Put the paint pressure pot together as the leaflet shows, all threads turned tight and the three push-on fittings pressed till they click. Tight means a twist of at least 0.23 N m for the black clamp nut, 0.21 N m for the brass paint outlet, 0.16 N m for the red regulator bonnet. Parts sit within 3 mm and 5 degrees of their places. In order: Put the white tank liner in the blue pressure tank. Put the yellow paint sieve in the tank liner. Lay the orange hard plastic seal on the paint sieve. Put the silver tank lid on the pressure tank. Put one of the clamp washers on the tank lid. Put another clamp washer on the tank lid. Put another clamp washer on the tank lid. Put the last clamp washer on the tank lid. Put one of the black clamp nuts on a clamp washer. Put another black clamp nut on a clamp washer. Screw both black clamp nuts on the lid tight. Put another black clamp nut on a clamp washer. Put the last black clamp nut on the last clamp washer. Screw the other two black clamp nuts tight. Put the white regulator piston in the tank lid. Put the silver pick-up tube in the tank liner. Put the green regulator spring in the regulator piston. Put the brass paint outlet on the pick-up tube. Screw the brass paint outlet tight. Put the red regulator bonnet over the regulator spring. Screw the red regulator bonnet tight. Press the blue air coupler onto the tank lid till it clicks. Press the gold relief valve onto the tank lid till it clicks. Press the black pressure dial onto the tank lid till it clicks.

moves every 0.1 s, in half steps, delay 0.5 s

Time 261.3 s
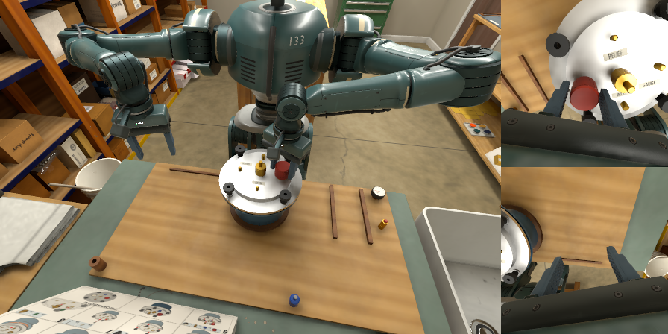C548 R437607359500600500402500482070e385561414 L518622358500600501417500556048e591551350

L500500500499392498500
L500500500499390498500
L498500501500390500500
L500500500500390500500e496482505
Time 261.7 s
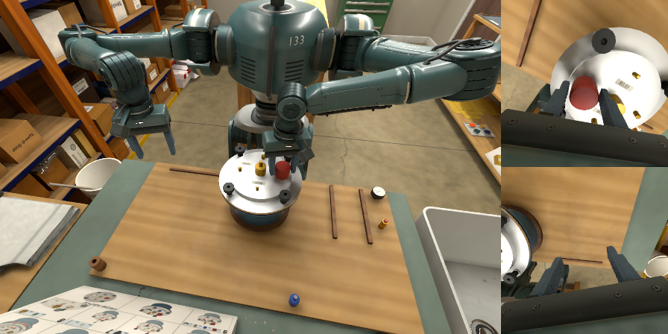C548 R437607359500600500402500482070e385560414 L518622358500600501403500476048e591548350

L502500499500390500500
L500498500500390500500
L500500500502390499500e492480506
L500500500500390497500
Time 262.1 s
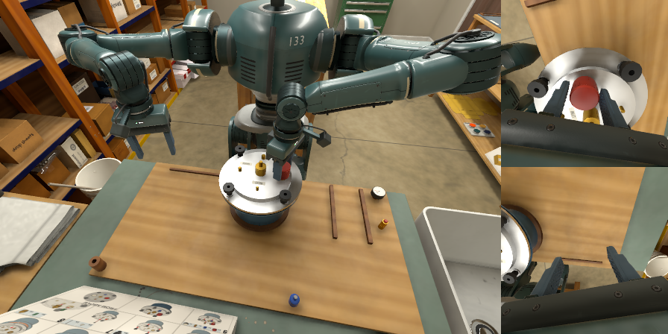C548 R437607359500600500402500482070e385561414 L518622358500600501453501412048e590545351

L500500500499390498500
L500500500500390500500
L500500500500390500500e491478509
L500500500499390498500
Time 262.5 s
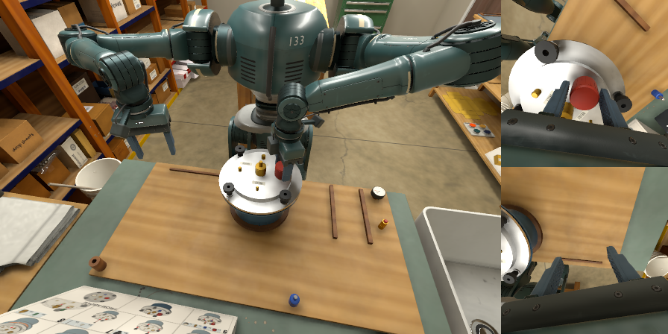C548 R437607359500600500402500482070e385561414 L518622358500600501534501406048e589542352

L500500500500390497500
L500500500500390500500e488474511
L500500500500392500500
L500500500502392499500
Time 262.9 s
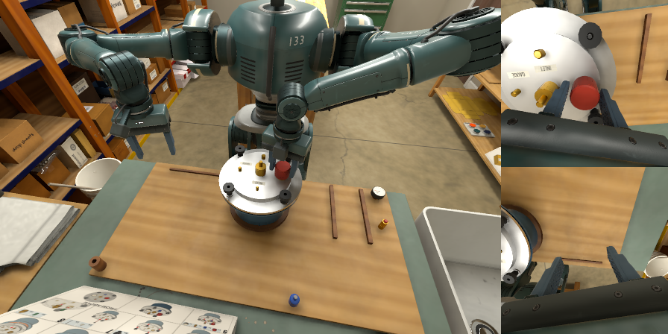C548 R437607359500600500402500482070e385561414 L518622358500600501588501453048e587538353

L500500500502406499488
L500500500500484500500
L501500502500566500500
L500500500500604500500
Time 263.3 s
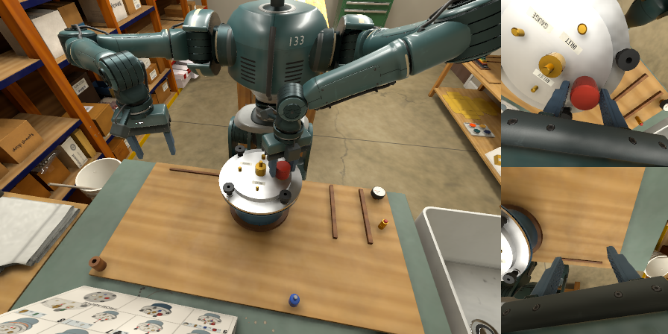C548 R437607359500600500402500482070e385561414 L518622357500600501590500544048e585532356

L500500500498610501500e510522490
L500500500500610503495
L500500500501612502500
L500500500501610502500
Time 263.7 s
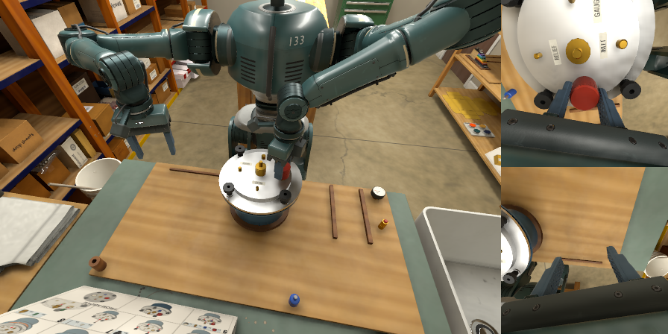C548 R437607359500600500402500482070e385561414 L518622358500600501555499584041e583529357

L500500500500610503500e508518494
L500500500501608502500
L500500500501610502500
L500500500501610502500
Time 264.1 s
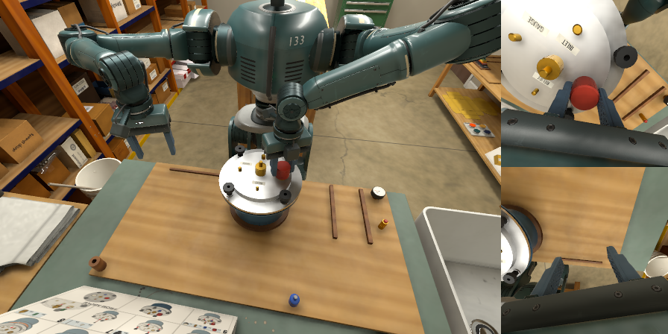C548 R437607359500600500402500482070e385561414 L518622358500600501596499528040e586534355

L500500500501610502500e509518496
L498500501502608503500
L498500501502610503500
L498500501501610502500e505514496
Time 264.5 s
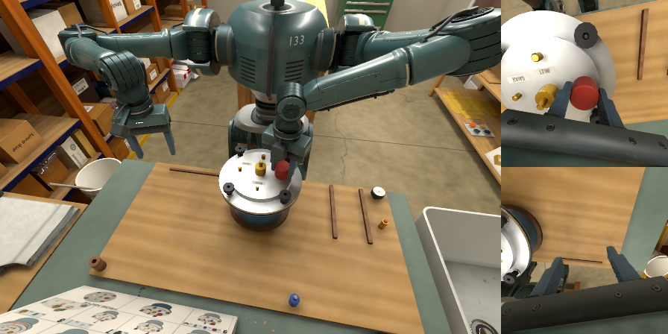C548 R437607359500600500402500482070e385560414 L518622358501600501579500439040e587539353

L500500500503610500500
L500500500503608500500
L500500500501610502500e500514497
L500500500501610502500
